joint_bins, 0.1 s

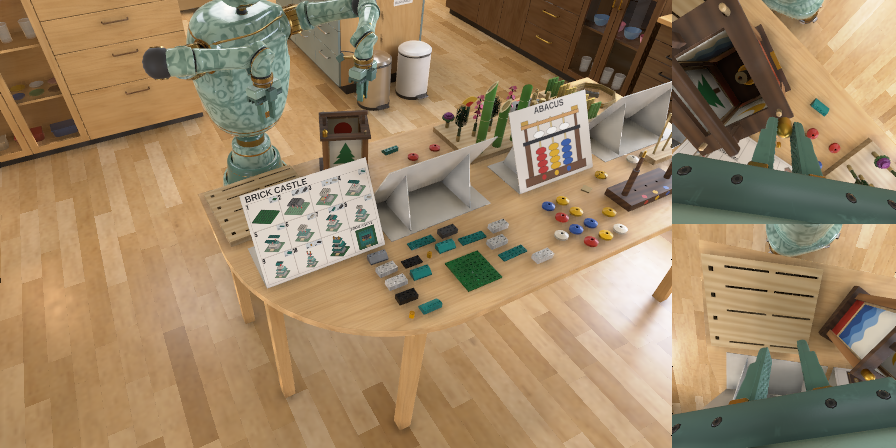R joints 136 48 -115 120 144 -99 95, 406 -207 334, 1 0 -100, -1 100 0, 32. L joints 117 27 -104 85 142 -106 97, 528 135 308, -2 1 -100, -12 99 1, 17. Torso joints 317. Base. Camera 1551 -1108 1209, -50 53 -69, 74 67 -2

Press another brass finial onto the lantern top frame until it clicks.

128 128 128 128 128 128 128 74 128 127 128 129 127 129 129 1 128 128 128 128
